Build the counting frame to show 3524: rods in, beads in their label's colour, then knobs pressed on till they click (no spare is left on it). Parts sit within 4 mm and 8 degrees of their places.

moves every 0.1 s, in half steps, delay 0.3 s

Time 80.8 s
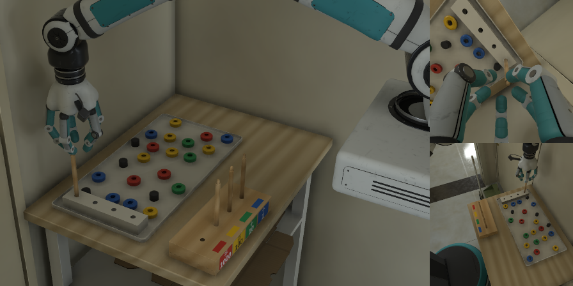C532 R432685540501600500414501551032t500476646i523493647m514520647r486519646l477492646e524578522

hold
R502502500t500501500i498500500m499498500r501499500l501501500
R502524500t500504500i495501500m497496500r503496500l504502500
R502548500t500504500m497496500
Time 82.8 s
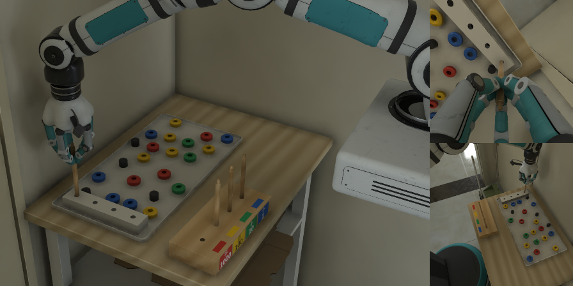C532 R430691541500600500414500551003t500490646i508497647m505507647r494508646l490497646e521584523

R581472458
R592480453
R596486452
R596490452500498500500
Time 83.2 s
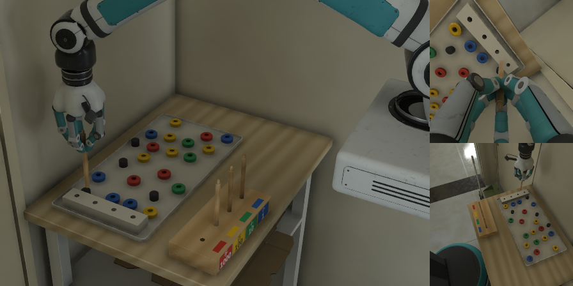C532 R442683534500600500414500551003t500490646i508497647m505507647r494508646l490497646e529568520

R596494452
R596498452
R594500452
R594502452
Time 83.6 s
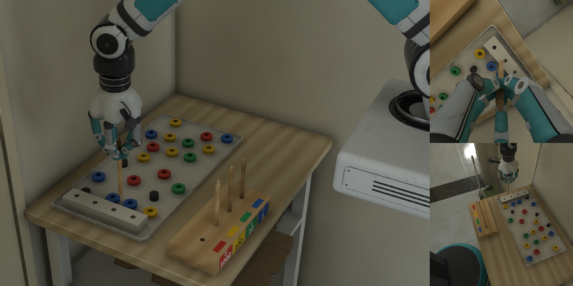C532 R459681525499600500413499550002t500490646i508497647m505507647r494508646l490497646e538556516

R594504452
R594506452
R590508455
R581512460
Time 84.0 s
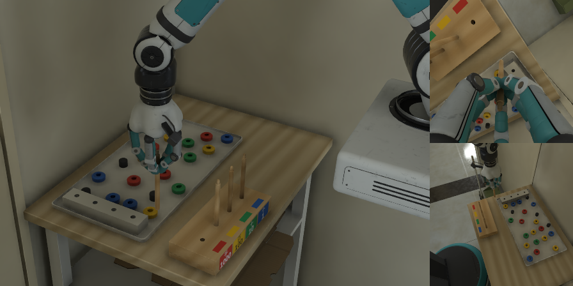C532 R482682513499600500413499550002t500490646i508497647m505507647r494508646l490497646e551543509

R561520471
R537522481
R517514493
Rm478472468r519472472l534508471
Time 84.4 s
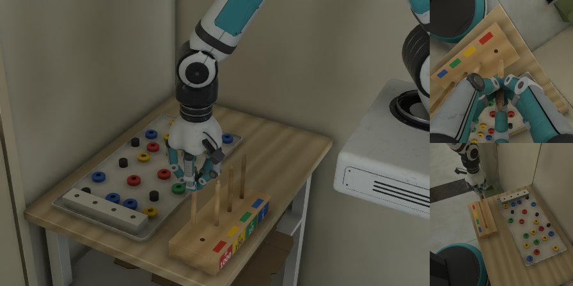C532 R499685504499600500413499550002t500490646i508497647m505507647r494508646l490497646e558539506

hold
hold
R502508500
R502516502
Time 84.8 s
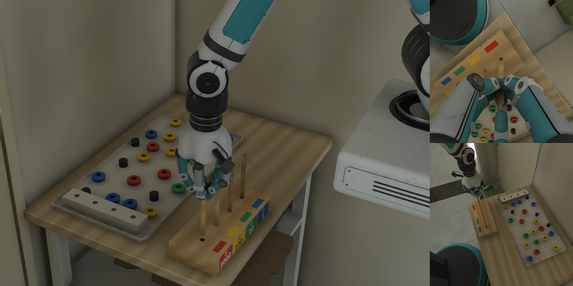C532 R501687503500600500413500550002t500490646i508498647m505507647r494508646l490497646e557539505

R502516502
R502512500
R504510501
R504508501
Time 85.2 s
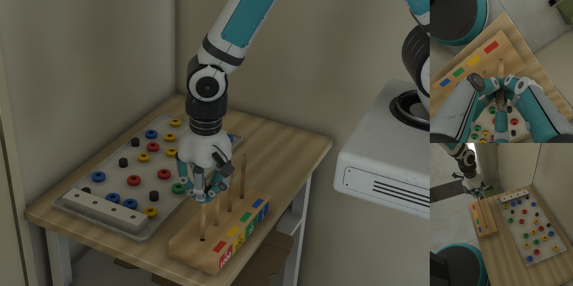C532 R501689503500600500413500550002t500490646i508498647m505507647r494508646l490497646e556540505

hold
hold
hold
R502508500
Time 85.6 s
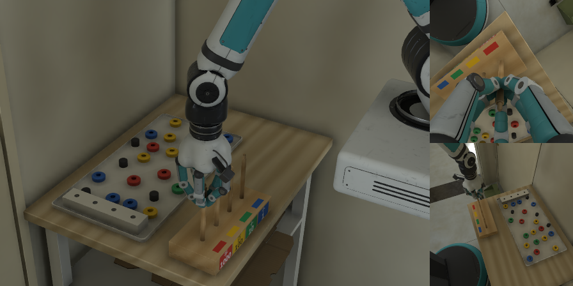C532 R501692503500600500413500550002t500490646i508498647m505507647r494508646l490497646e553541505

R502520500
R500524498
R500520498m479471467l534508471
R502510500
hold
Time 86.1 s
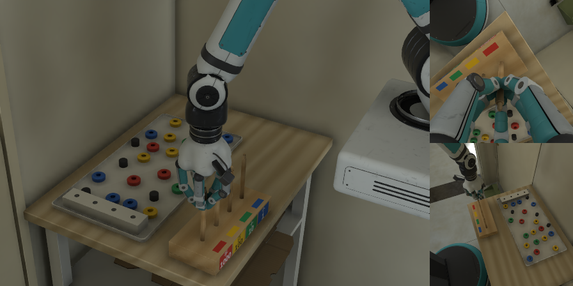C532 R501694503500600500413500550002t500490646i508498647m505507647r494508646l490497646e552543505

R502498500
hold
hold
hold
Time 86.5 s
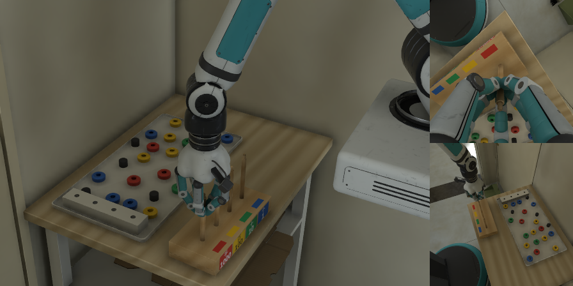C532 R501697503500600500413500550002t500490646i508498647m505507647r494507646l490497646e549544505

R502500500t500512493i481506487m488484486r510484489l519504488
Rt500499500i499500500m500499500r500499500l501500500
Ri501500500m500501500r500501500l499500500
R504500503r500500499
Rt500500499i500500499m500500499r500500499l500500499
R504496501t500499499i500500499m500500499r500500499l500500499
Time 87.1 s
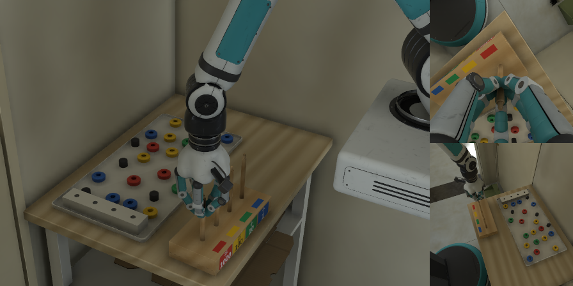C532 R500697503500600500413500550006t500488646i510497648m506508648r494508647l488496647e549545505

R502480500t500495499i504499499m503504499r497504499l496498499
R502460500t500490500i510496498m507510498r494508499l492497499
R501440506t500488501i513495499m508511499r493510500l490496500
R498430510t500493501i510497500m506508500r495507501
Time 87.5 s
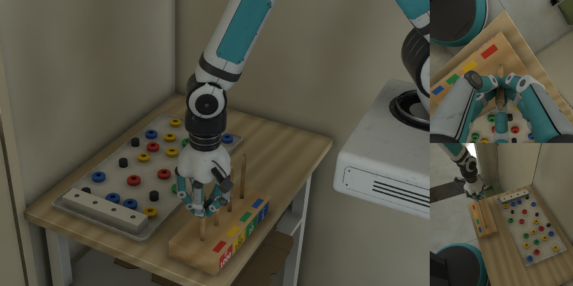C532 R501697503500600500413500550008t500486646i511497647m507509647r493510647l487496647e549544505

R498436514t500498501i505499501m503504501l496499501
R498452514i501500501
R498472510
hold
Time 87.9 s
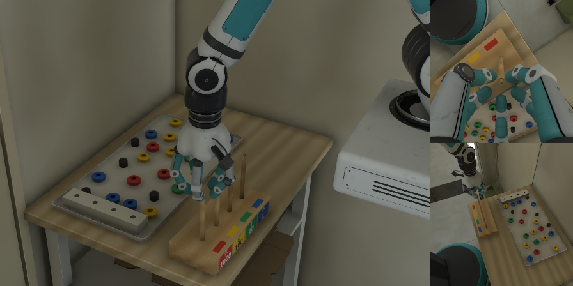C532 R500683505499600500413499550032t500475646i523493646m514519646r486519646l477493646e560537506

hold
hold
hold
hold
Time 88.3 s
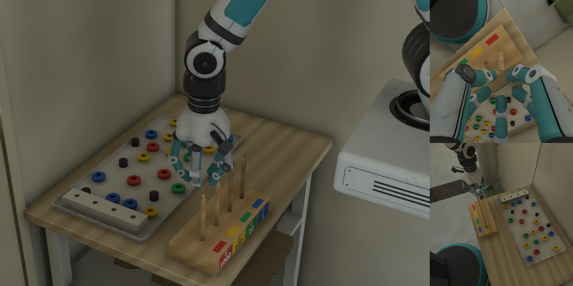C532 R499679506500600500413500550032t500476647i523493647m514520646r486519646l477493647e563536506

hold
hold
Rt500497501i505498502m502502501r498503501l496498502
Rt500481505i526491506m511515505r489516505l474491506
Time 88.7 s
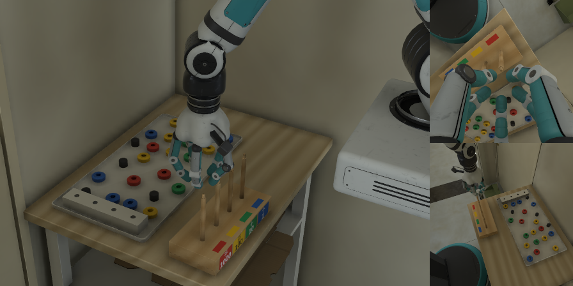C532 R499679506500600500413500550032t500476647i523493647m514520646r486519646l477493647e563536506

Rt500458506i552483503m525534506r475534506l448483503
Rt500445500i577475484m532545500r468544500l423475484
Rt500457495i559481481m528538495r472538495l441481481
Rt500474493i534489483l466489483
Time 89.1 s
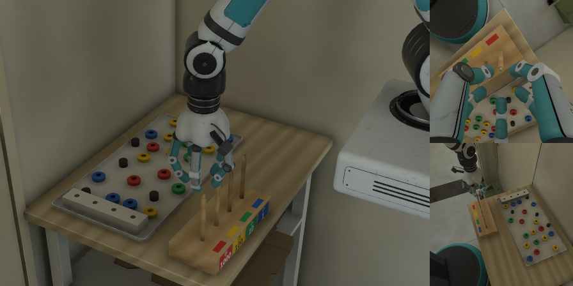C532 R499679506500600500413500550070t500455652i547485653m525534652r475535652l453485653e563536506

Ri513496491l487496491
Ri509497493l490497492
Rt500499500i507498494m501502499
hold
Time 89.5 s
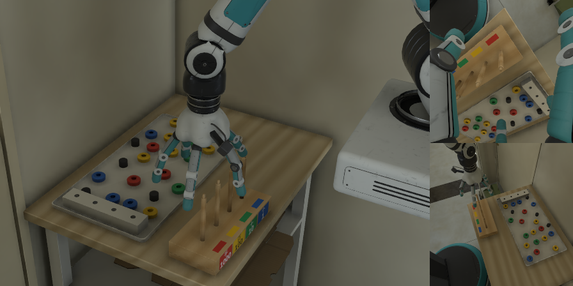C532 R499679506500600500413500550158t500412647i605466636m552570648r449571648l395466636e563536506

R498496512t500507500m498498499r502498499
R491494533t500511500m496494500r504495500
R481500558t500511500m494492500r505493500
R473512581t500509500m494492500r506492500
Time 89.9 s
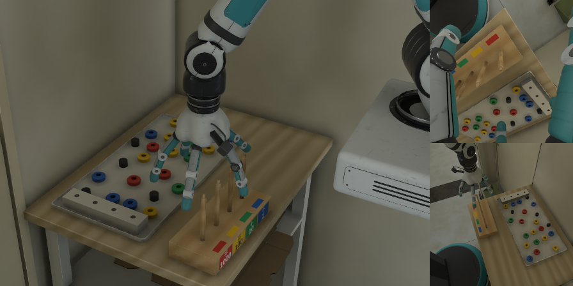C532 R499679506500600500413500550158t500411647i612464629m552572647r448571647l388464630e562536507

R469524594t500507500m494492500r506492500
R469530598500502500500t500505500m494492500r506492500
R469534598502504500500t500505500m494492500r506491500
R469538596502506500500t500505500m493491500r506491500
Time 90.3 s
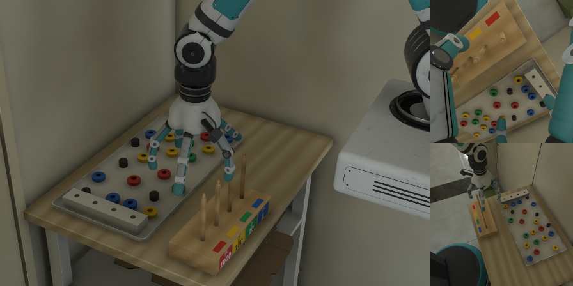C532 R494681520500600500413500550138t500424647i613464629m546563647r454563647l387464629e559538511

R469542594502506500500t500506500m493491500r506491500
R470546592502506502500t500507500m493491500r506492500
R470550590502506502500t500508500m494491500r507491500
R470554589500508500500t500508500m493491500r507491500
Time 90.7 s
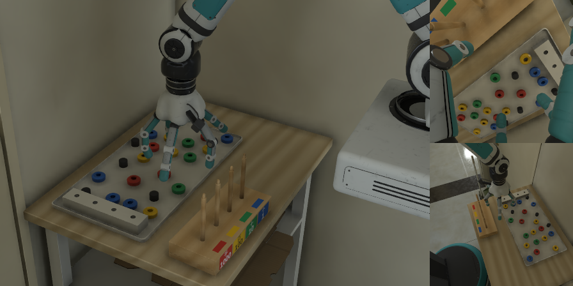C532 R486690543501600500415501553114t500432647i613464629m537551647r463551647l387464629e547548524

R473558583500508500500t500508500m493491500r507491500
R477564573502506502500t500508500m493490500r507491500
R484564554502504502500t500508500m493490500r507491500
R491556531502504502500t500509500m494491500r507490500
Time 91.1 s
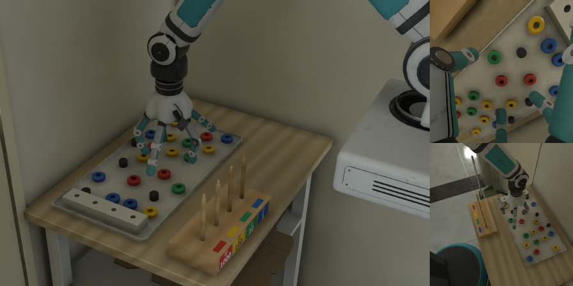C532 R479702563501600499418501558090t500442647i613464629m529540647r470541647l387464629e538561536

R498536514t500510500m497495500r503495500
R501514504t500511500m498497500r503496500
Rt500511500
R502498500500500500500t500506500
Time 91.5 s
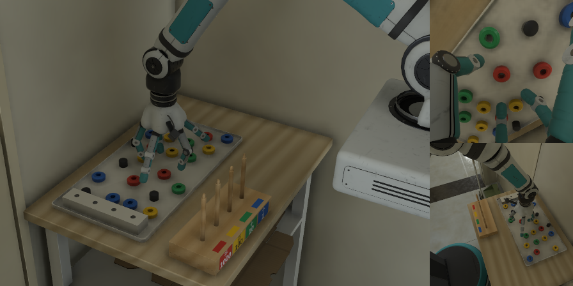C532 R477715571500600500420500560065t500453647i613464629m522530647r478530647l387464629e534572542

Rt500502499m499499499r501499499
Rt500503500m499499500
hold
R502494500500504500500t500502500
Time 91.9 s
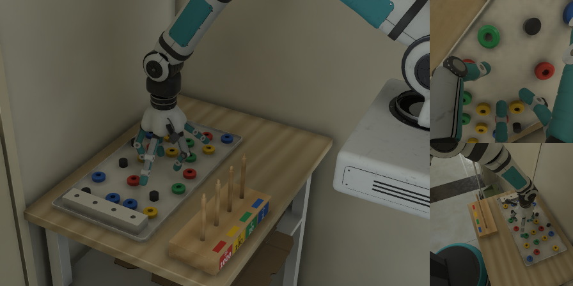C532 R476715571500600500420500560056t500462647i613464629m521529647r479529647l387464629e533572542

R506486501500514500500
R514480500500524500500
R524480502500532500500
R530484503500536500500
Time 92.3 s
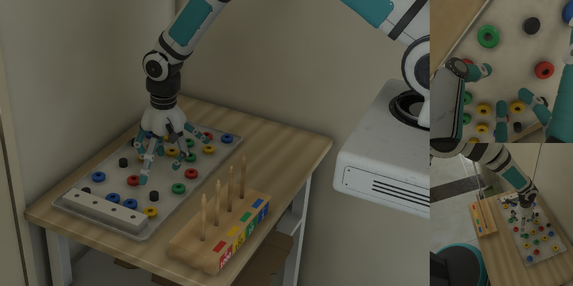C532 R477714571500600500423500564053t500465647i613464629m520528647r480528646l387464629e534571542

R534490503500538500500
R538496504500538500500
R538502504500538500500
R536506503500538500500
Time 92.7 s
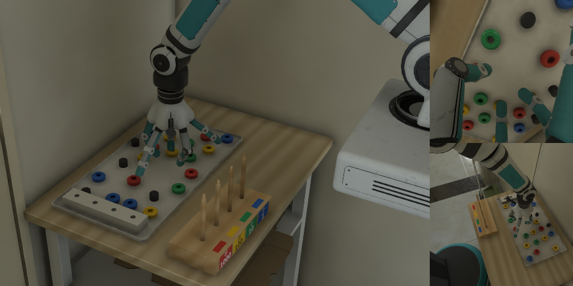C532 R482711571500600500442500581053t500465647i613464629m520528647r480528646l387464629e537567542

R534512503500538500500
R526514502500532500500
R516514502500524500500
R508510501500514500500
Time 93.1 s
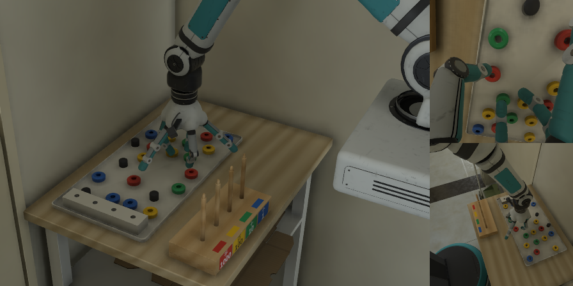C532 R490712572500600500468500595053t500465647i613464629m520528647r480528646l387464629e539565543

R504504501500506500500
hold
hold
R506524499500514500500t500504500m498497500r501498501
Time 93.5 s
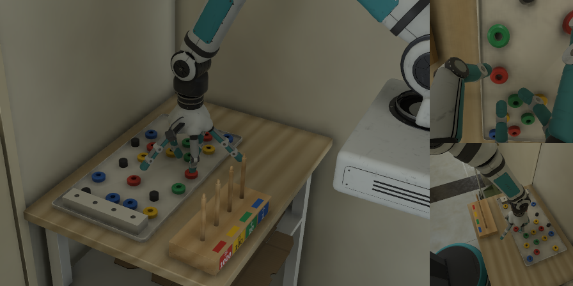C532 R492715572500600500479500598053t500465647i613464629m520528647r480528646l387464629e539566544

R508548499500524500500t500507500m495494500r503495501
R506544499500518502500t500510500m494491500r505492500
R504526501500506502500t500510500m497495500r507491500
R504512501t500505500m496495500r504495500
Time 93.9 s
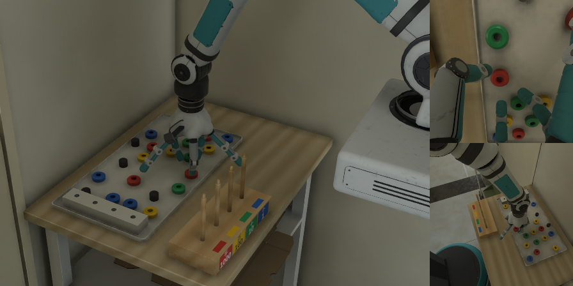C532 R492720572500600500489500599048t500469647i613464629m519526647r481527647l387464629e537570545

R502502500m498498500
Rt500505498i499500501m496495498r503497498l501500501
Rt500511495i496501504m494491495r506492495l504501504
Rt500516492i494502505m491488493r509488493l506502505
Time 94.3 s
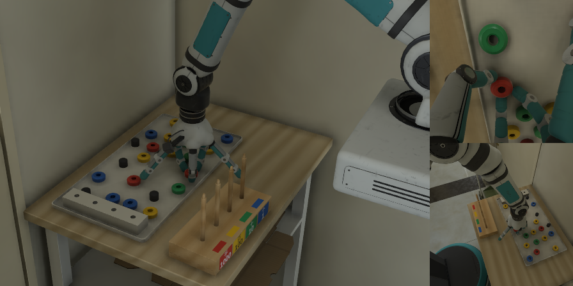C532 R493724572500600500492500600031t500477647i613464629m514519647r486519647l387464629e536572546

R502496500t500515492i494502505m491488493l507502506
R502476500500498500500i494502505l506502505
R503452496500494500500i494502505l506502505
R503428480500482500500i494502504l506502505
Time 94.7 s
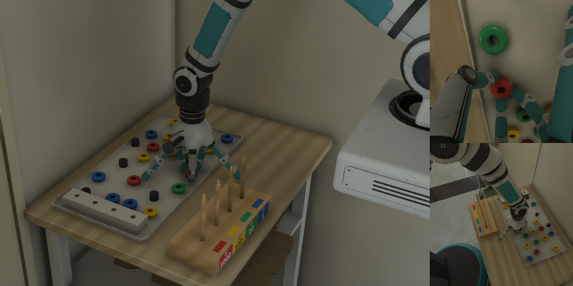C532 R493724572500600500491500600026t500479646i607465634m513517646r487517646l393465634e536572546

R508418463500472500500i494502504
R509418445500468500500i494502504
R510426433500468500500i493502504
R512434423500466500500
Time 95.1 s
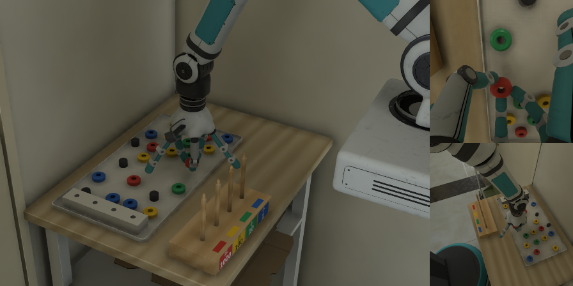C532 R493710568499600500479500598026t500479646i600468639m512517646r487517646l399467639e541561541

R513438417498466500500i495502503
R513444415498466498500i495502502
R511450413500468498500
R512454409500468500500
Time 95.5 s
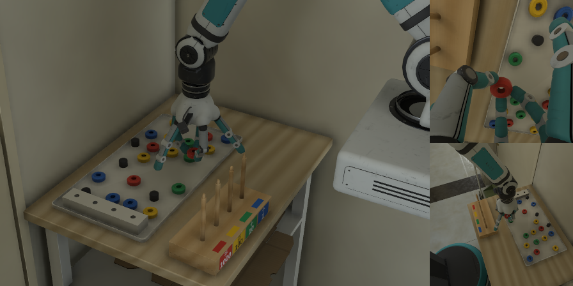C532 R495697554499600501458499591026t500479646i594469643m512517646r487517646l400468640e547551532

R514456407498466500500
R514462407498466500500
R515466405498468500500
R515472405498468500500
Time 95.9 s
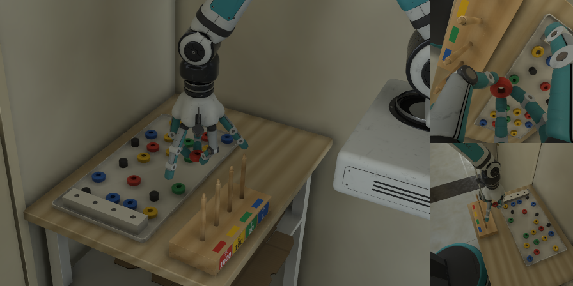C532 R497685532500600501434499575026t500479646i589471645m512517646r487517646l400468640e556540518

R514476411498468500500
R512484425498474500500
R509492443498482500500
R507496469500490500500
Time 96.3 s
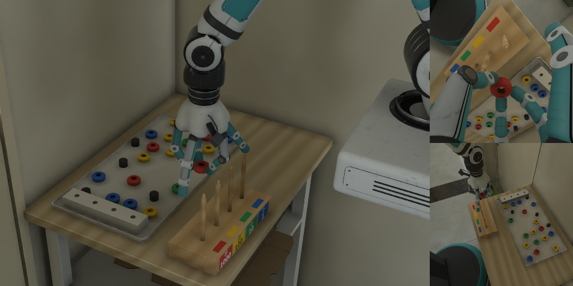C532 R500679511500600501418499557026t500479646i589471645m512517646r487517646l400468640e563536508

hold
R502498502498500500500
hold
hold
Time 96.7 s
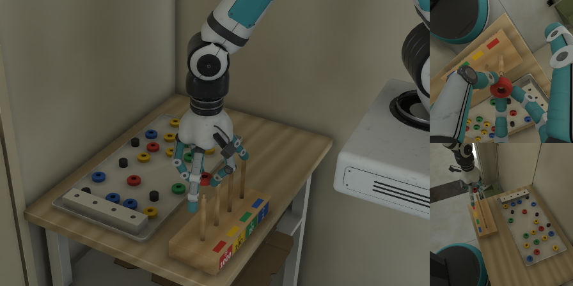C532 R501678503500600501413499549026t500479646i589471645m512517646r487517646l400468640e564535505

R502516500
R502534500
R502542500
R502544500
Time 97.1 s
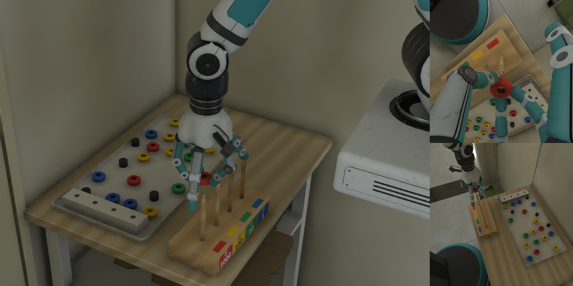C532 R501679503500600500413500550026t500479646i589471645m512517646r487517646l400468640e564536505

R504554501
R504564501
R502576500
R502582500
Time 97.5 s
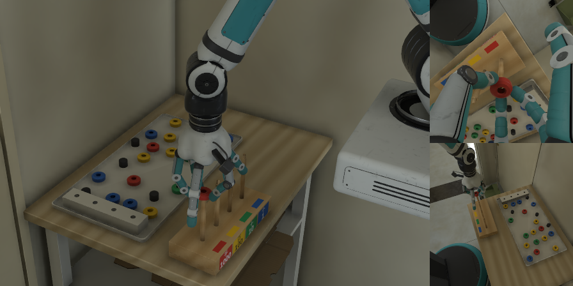C532 R501690503500600500413500550026t500479646i589471645m512517646r487517646l400468640e554541505

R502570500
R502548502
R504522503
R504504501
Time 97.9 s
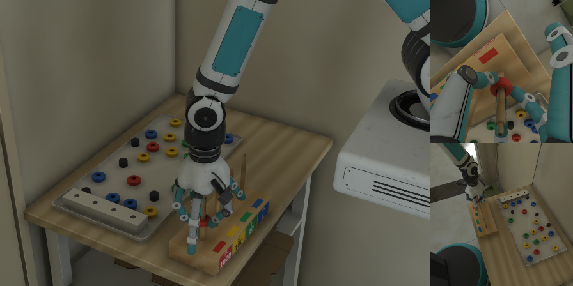C532 R501707503500600500413500550026t500479646i589471645m512517646r487517646l400468640e541551505

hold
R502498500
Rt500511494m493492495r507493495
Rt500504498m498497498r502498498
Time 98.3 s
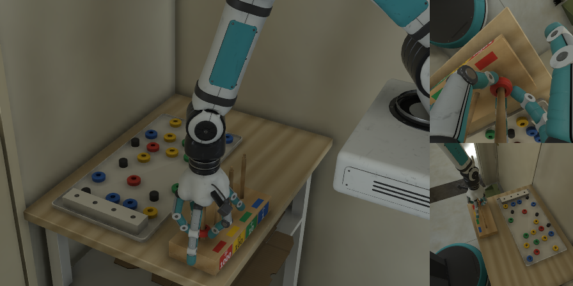C532 R501710503500600500413500550026t500479646i589471645m512517646r487517646l400468640e539553505

R502500500t500499500m501500500r499500500
hold
R502494500t500499500m500501500r500501500
R502472502m500501500r500501500
R504446503t500497500i502499499m502503500r498503500l499500499
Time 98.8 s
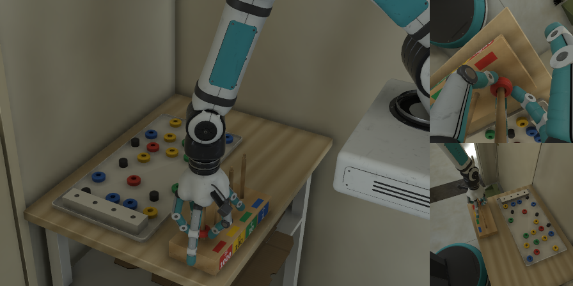C532 R501711503500600500413500550029t500478646i589471645m513518646r486518646l400468640e539553505

R504418501500498500500t500493500i509497496m504506500r496505500l495498496
R502400502500496500500t500490500i513496493m506508500r494508500l492497494
R492406515500486500500t500491500i513496492m505507500r495507500l491497493
R481424531500476500500i512496491l492498493
